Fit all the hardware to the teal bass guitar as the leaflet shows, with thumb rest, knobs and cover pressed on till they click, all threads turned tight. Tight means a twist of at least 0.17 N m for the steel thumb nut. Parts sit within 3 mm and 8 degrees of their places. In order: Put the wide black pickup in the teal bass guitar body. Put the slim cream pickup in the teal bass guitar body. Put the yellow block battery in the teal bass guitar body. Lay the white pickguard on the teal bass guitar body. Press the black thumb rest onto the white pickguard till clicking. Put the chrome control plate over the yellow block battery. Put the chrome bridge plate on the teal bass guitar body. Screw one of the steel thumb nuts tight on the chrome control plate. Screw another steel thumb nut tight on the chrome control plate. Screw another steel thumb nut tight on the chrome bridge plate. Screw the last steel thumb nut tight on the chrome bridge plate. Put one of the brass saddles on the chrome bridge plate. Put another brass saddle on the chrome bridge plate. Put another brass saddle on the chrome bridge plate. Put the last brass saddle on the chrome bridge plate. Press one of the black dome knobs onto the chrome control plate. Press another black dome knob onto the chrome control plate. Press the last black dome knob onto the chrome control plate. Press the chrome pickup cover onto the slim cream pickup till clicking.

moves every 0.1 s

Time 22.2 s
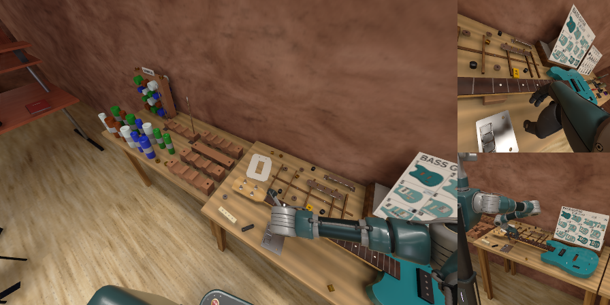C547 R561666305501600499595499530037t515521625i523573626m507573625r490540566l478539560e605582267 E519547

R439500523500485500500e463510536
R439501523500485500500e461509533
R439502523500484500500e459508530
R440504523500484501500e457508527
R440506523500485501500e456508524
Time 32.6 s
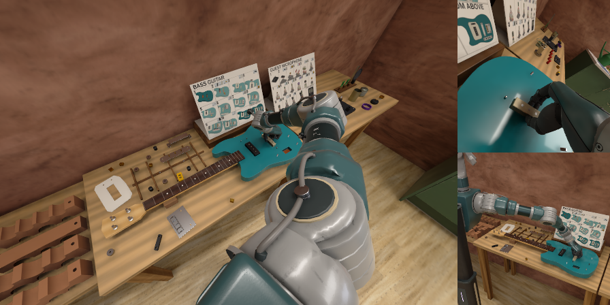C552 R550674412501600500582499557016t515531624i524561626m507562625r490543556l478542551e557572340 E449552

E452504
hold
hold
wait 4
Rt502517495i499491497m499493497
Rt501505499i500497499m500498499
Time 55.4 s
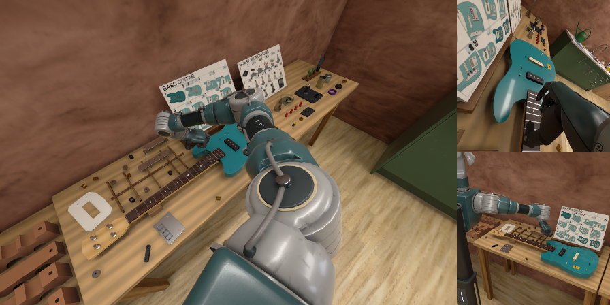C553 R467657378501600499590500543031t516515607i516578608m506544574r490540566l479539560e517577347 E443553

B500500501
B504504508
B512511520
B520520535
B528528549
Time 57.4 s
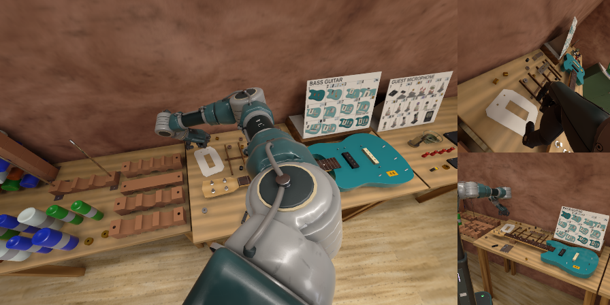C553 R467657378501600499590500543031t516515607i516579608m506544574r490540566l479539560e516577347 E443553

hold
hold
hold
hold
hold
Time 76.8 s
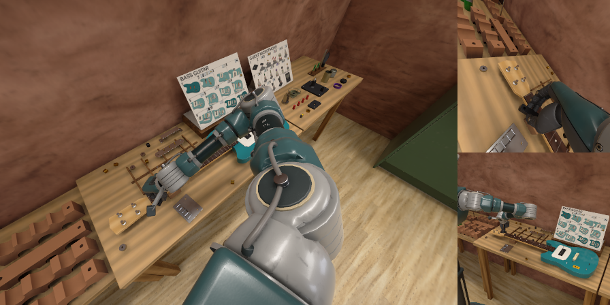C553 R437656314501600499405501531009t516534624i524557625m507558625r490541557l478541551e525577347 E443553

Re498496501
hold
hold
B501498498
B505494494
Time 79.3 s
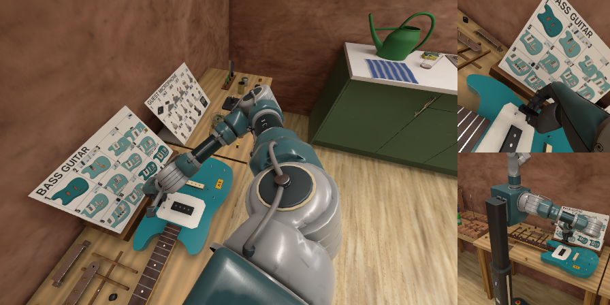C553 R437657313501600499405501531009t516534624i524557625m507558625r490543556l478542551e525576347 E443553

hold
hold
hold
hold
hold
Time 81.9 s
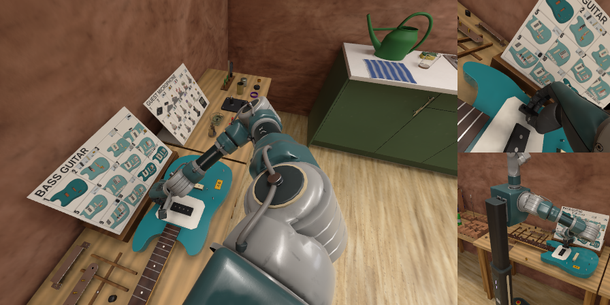C553 R436671315495600498404496527009t516534624i524558625m506557625r490543556l478542551e525584345 E443553

R500503499
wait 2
Rt502524491i498487495m499489495
R500500499t504536482i496480491m499482491l501500501
R500503499t505540478i496478489m499481489
R500506500t505540478m500481489
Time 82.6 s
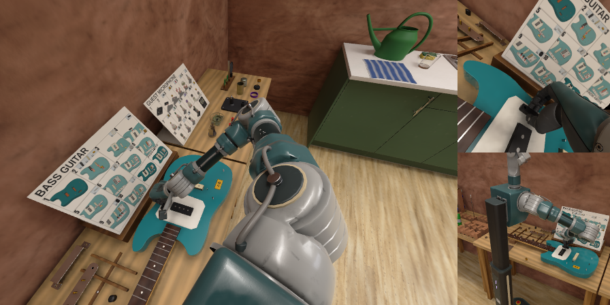C553 R436673315495600498404496527007t515534624i520557625m505556625r490543556l478542551e524585345 E443553

R501509500e497501500
R501512500i499478490m500482490e496503499
R501514501m500481489
R501515501
hold
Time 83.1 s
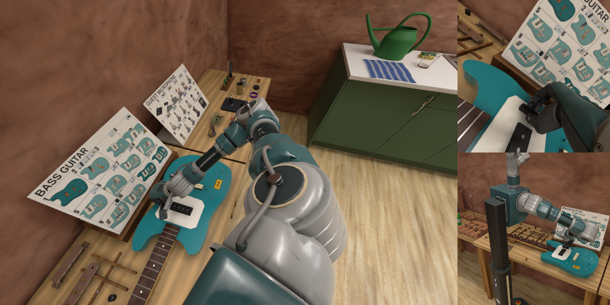C553 R435673316494600498404495527007t517534624i524557625m507556624r490543556l478542551e522585346 E443553

hold
R501510499
R501505499
R501502499
R501500499
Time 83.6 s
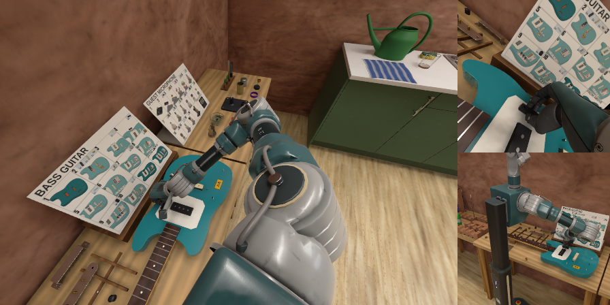C553 R436673316496600498404496527007t517534624i525557625m507556624r490543556l478542551e524584345 E443553

R500498498
R500497498
hold
hold
R500499498t501522492i497489496m498490495
R500500498t500499500i500499500m500499500
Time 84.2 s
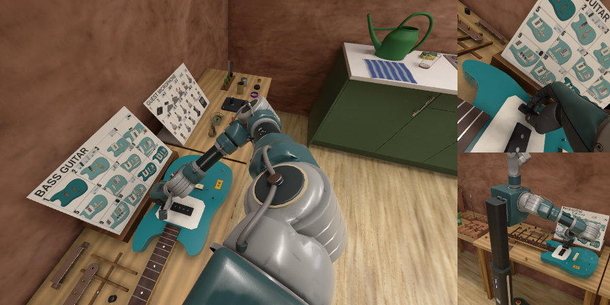C553 R436673315496600498404496527008t517534624i525557625m507556625r490543556l478542551e524584345 E443553

Ri500501500m500501500
Rt500499500i500502500m501502500
R501495499t500499499i500502499m500502499
R501488499t500498500i500502500m500502500
R500485499t499494500i500507500m500507500r500498503l500498502
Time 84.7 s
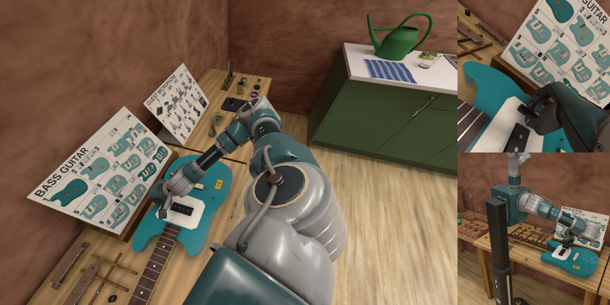C553 R436671315496600498404496527013t517531624i525560625m507559625r490543556l478542551e525583345 E443553

R500486499t499496500r500497504l500499503
R500491499t498498500i499505500m499505500r500498506l500498505
Ri499501500l500499503
hold
Rr500500502l500500502
Rr500500502
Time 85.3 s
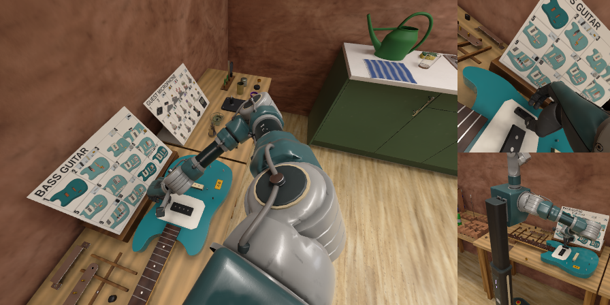C553 R436666315496600498404496527024t515527624i524566625m506566625r490540563l478540556e525581346 E443553

Rr500500502
Rr500500502l501500501
R501500498l501500501
hold
Rl500500501
Rl500499501
hold
Rt500499501i500502501
Rt500491502i499512502m499493496
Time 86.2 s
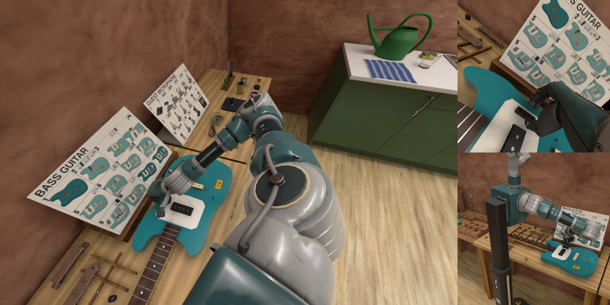C553 R436667315496600498404496527026t515526624i524568626m506566625r490540566l478539560e525581346 E443553

Rt500477502i497526502m499479477
Rt500468499i493533498m500478460
Rt500470497i493526496m501487459
Ri495514496m501498474
Rt500492498
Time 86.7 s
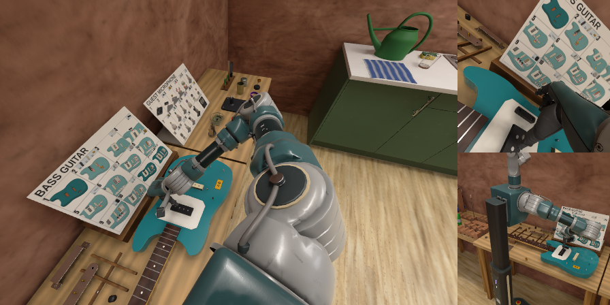C553 R436667315496600498404496527070t515489623i516605624m506543576r490540566l478539560e525581346 E443553

Rm500501496
hold
R500497496t500510501i499495501
R499493491t500515502i499489502
R497492478t500515499i500489501
R493495460499500500500t500511493i500488496e481510496
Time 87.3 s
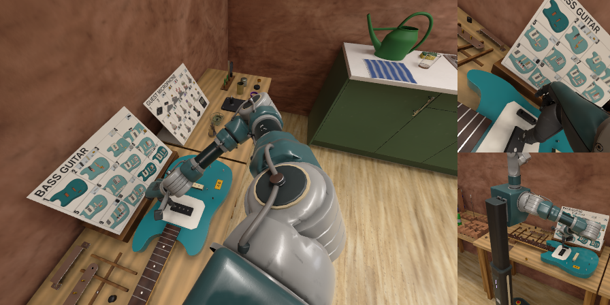C553 R436664311496600498404496527053t515502624i515595626m506544574r490540566l478539560e524582346 E443553

R489499447498500499500t500511486i500489491
R484500441t501510485i501488484
R480501439498501500500t501508495i500494496e459528481
R475500440498501500500t500512499i501486494m500500498r500500498l501501498e455526477
R470500444498501500500t500501497i500498495m500499500r500500501l501500500e453524473
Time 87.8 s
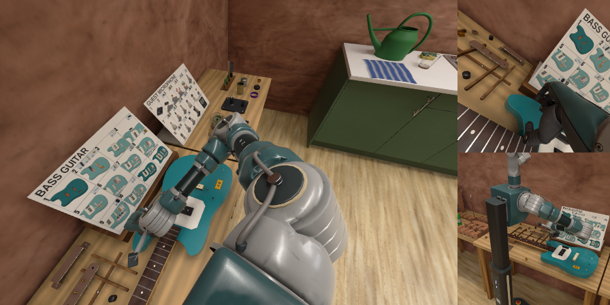C553 R426665281496600494404498528028t516518612i515578614m506544574r490540565l479539559e504595337 E443553

R466500447498501500500t500505497i501494497m500500499r500500499l500500499e453521469
R462501450498501500500t501513494i502488496m500500497r500501498l500500498e453517466
R457502454498501500500t500496499i500503498m500500501r500500501l500500501e454513463
R453505459498501500500t500492499e457510461
R450508464498500500500r500500502e460507460
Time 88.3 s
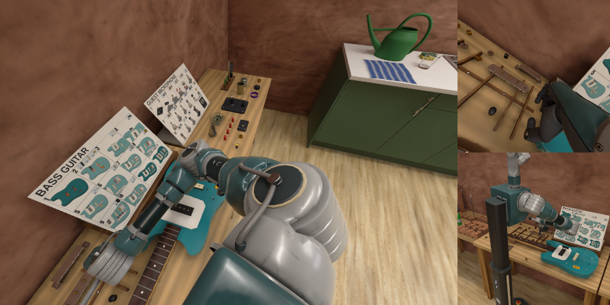C553 R405666256497600491405500530024t516520607i516574608m506543574r490540566l479539559e479604319 E443553

R448511468498500500500e463504458
R446515473498501500500e466502456
R448520478498501501500e471502454
R453526484e476502453
R465527490499500501500
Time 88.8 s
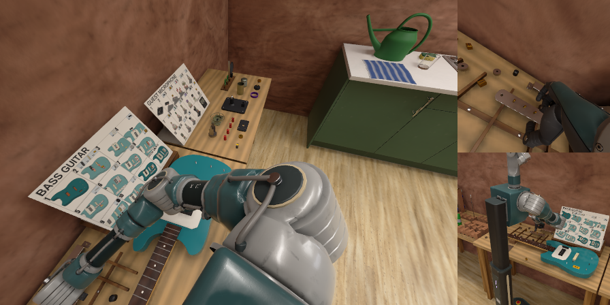C553 R378676243498599487405502531030t516516607i516578608m506543574r490540566l479539560e462605295 E443553

R481525495
R493518499
hold
hold
R501500501
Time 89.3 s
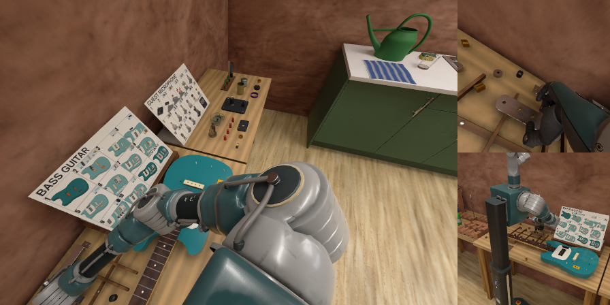C553 R372684242497599486405502531030t516516607i516578608m506543574r490540566l479539560e460606286 E443553

hold
R502502500
R504504499
R504508499
R503511499
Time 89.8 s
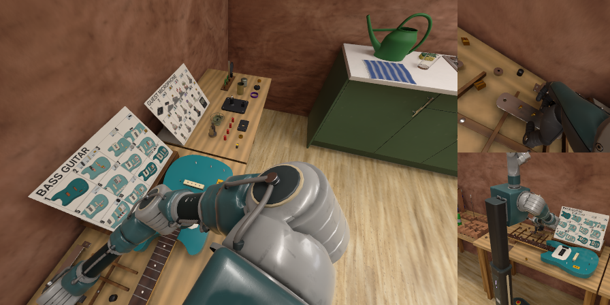C553 R373686242497599487405501531030t516516607i516578608m506543574r490540566l479539560e461607286 E443553

R502512499
R501510499
R501506499
R501503500
hold
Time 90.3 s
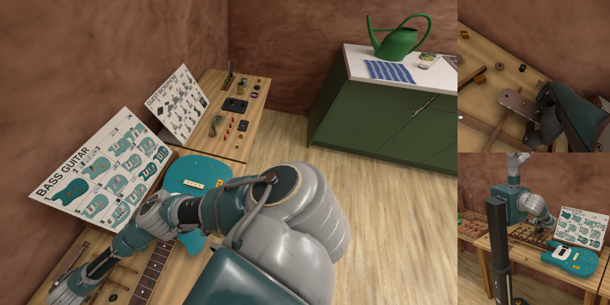C553 R373690242497599486405501531030t516516607i516578608m506543574r490540566l479539560e462609283 E443553

hold
Rt501505499i501494500
Rt501511499i501489500
Rt501512500i501488500
Rt500502500i500501499
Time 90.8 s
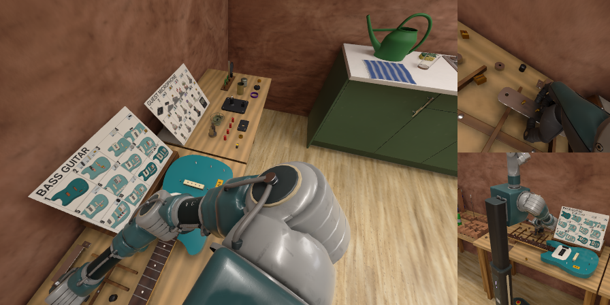C553 R373690242497599486405501531020t517522607i517571609m506543574r490540566l479539560e461609283 E443553

Rt500501499i501498498m500500498r500500498l500500498
Rt500505497i501493496m500500497r500500497l501500497
Rt500508497i501491496m500500497r500500497
Ri501490497m500500497r500500497l501501497
Rt501509498m500500497r500500497
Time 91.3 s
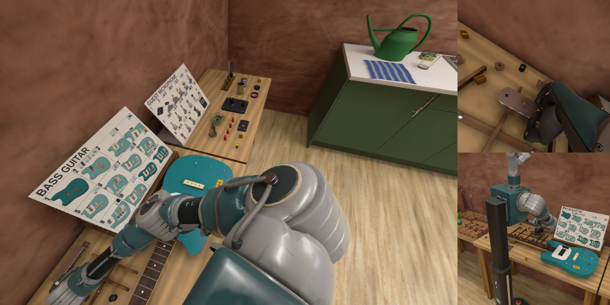C553 R373690242497599487405501531019t516523606i517570606m506543570r490540562l479540556e461609283 E443553

Rt501505499i501495500m500500497r500500497l500500498
Rt501503499i500498500m500500497r500500497l500500498
Ri500498500m500500497r500501498
Rm500501498l500501499
R500499499m500501500l500501500
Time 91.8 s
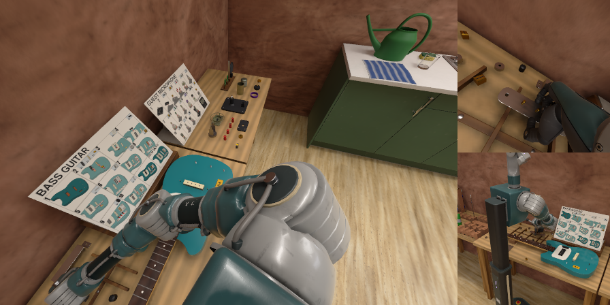C553 R373690242497599487405501531019t517523606i517570607m506544566r490541559l479540554e461609283 E443553

R500494499m500500502r499500501l500500501
R501490499
R502487500
R506482501500497500500m500500501r500500501e499493518
R513474503499493500500l501500501e502490531
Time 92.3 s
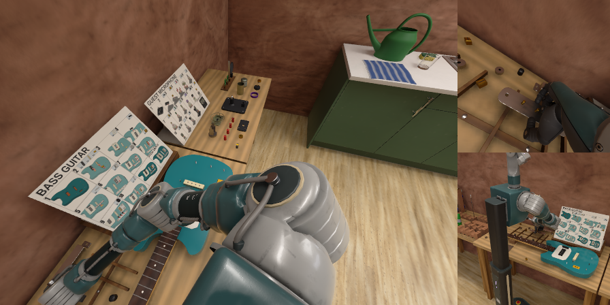C553 R375683242497599486404501528019t517523606i517571607m506544568r490541561l478540555e462607288 E443553

R524470507499487500500i501496499e509488545
R536470512500480500500t500503499
R544473515500475500500t500504499i501495499
R547478516500473499500t500505498i501493498m500500499r500501499l500500499
R546484516499472499500e520471548
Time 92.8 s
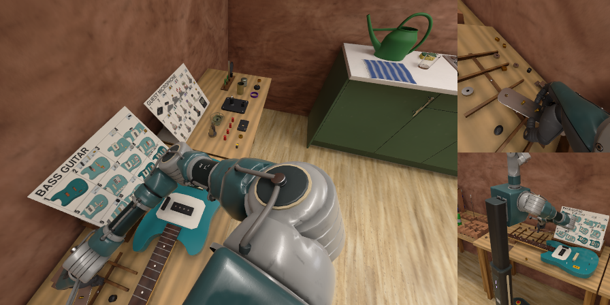C553 R395669249503599486401501488019t517523606i517570608m506544568r490541561l479540555e470599314 E443553

R544488517499472500500t500507498i501492498m500500498r500501498e517466543
R543490519499473500500
R543492520500473499500t500509497i501491497m500500498l500501499
R541495520500473499500
R538497519500474500500t501510496i501490496m500501498r500500498l500501498
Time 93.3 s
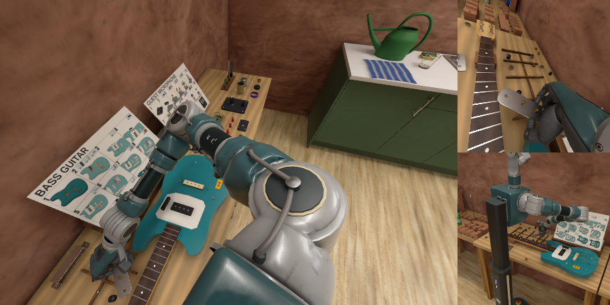C553 R418665259509599488419501442019t516523607i517570608m506544566r490542559l478541554e478579333 E443553

R534498520500476500500
R528498519500480500500t502512496i502489496m500501498r500501498e495461506
R523499517501483500500e515492511
R525500515500483499500e533517516
R531500518500479499500
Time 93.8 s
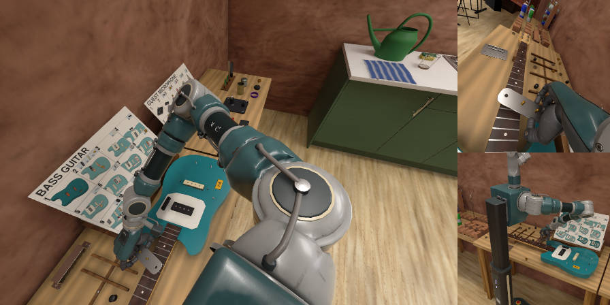C553 R433664269513599492445500417020t517523607i517570608m506545563r490543557l478541552e483568339 E443553

R535500523500475500500
R536500526500473500500m500500499r500500499l500501499
R535500527500473500500
R535500528500473500500e520499507
R534500530500472500500e516495506
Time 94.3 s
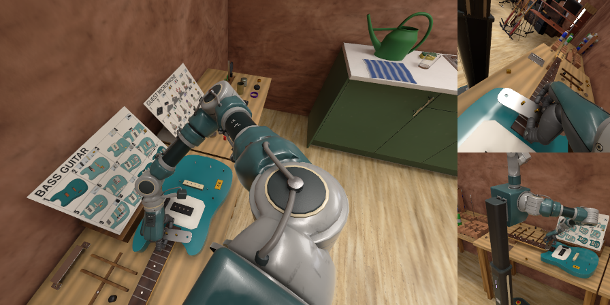C553 R450664282515599497486499401020t517523607i517570608m506545563r490543556l478542551e499572345 E443553

R533499531501472500500e514495505
R533500532501473499500e512496504
R532500533501473499500e511494504
R530500535501473500500e511492504
R529501536501472500500e508493503
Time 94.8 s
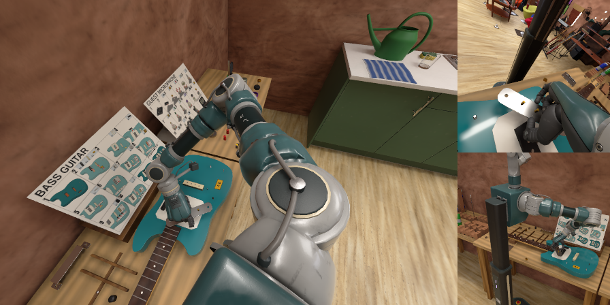C553 R468664300514599504535498406020t517523607i517570608m506545563r490543556l478542551e506569348 E443553

R530502537501472500500e509493503
R529502538501473500500e509492503
R528502539501473500500
R527504540501472500500
R526505541502472500500
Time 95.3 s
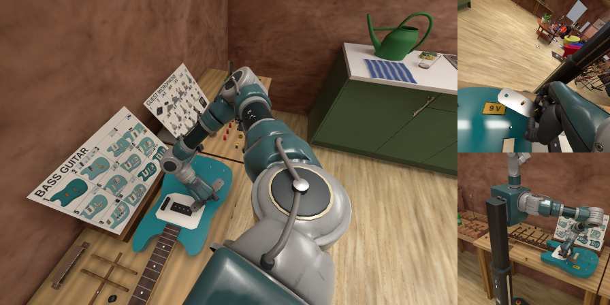C553 R484666322509599509579498439020t517523607i517570608m506545563r490543556l478542551e513565349 E443553

R525507542502473500500e516502501
R522509540501475500500
R517511531501481499500
R509511519502488500500
R504507509502494500500
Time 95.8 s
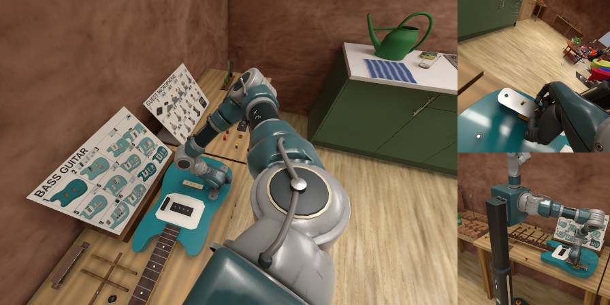C553 R493670338506599511594498467020t517523607i517570608m506545563r490543556l478542551e518566349 E443553

R501502502
hold
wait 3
R499499499
hold
hold
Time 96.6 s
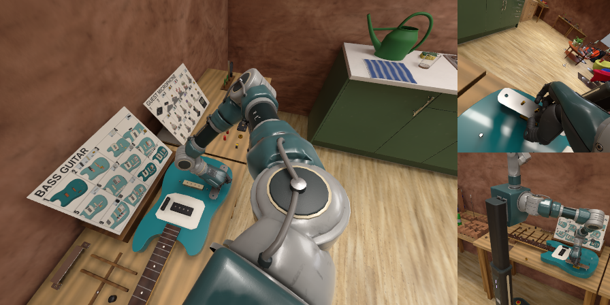C553 R493671339506599512595498469020t517523607i517570608m506545563r490543556l478542551e518567349 E443553

hold
R499503498500500501500
R498507498500500502500
R498507498
R499506498
R500505498
